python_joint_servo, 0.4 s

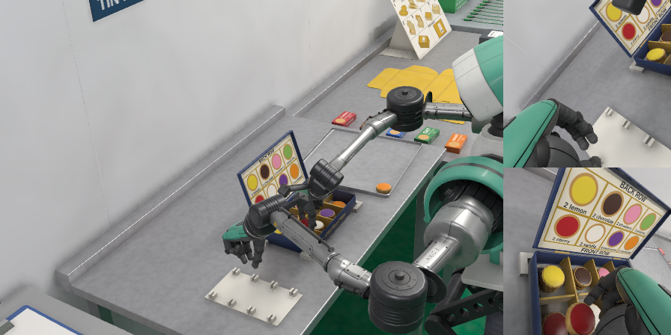R joints 96 -4 -98 79 -120 103 -58, 485 94 69, -1 0 -100, 77 -64 0, 25, tips 15 19 124, 16 74 125, 6 44 67, -9 41 60, -21 40 54. L joints 38 87 -28 112 88 -57 2, 486 360 130, 0 -1 -100, -93 36 0, 14, tips 15 -32 124, 23 -62 126, 7 -61 125, -10 -40 66, -21 -39 59. Torso joints 254. Base. Camera -230 1365 1089, 49 -71 -50, -84 -53 -7
right.servo_j([1.676, -0.074, -1.702, 1.387, -2.089, 1.802, -1.015])
right.gripper.move(0.025)
right.move_thumb(0.015, 0.019, 0.124)
right.move_index(0.016, 0.074, 0.125)
right.move_middle(0.006, 0.044, 0.067)
right.move_ring(-0.009, 0.041, 0.060)
right.move_little(-0.021, 0.040, 0.054)
left.servo_j([0.660, 1.520, -0.488, 1.946, 1.532, -0.991, 0.041])
left.gripper.move(0.014)
left.move_thumb(0.015, -0.032, 0.124)
left.move_index(0.023, -0.062, 0.126)
left.move_middle(0.007, -0.061, 0.125)
left.move_ring(-0.010, -0.040, 0.066)
left.move_little(-0.021, -0.039, 0.059)
torso.move(0.254)
base.move(0.000, 0.000, 0.000)

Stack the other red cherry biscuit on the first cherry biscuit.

right.servo_j([1.659, -0.121, -1.694, 1.330, -2.112, 1.798, -1.025])
right.gripper.move(0.011)
right.move_thumb(0.015, 0.024, 0.123)
right.move_index(0.016, 0.069, 0.125)
right.move_ring(-0.010, 0.041, 0.059)
left.servo_j([0.659, 1.522, -0.488, 1.946, 1.535, -0.989, 0.039])
left.move_index(0.023, -0.061, 0.126)
left.move_middle(0.007, -0.062, 0.125)
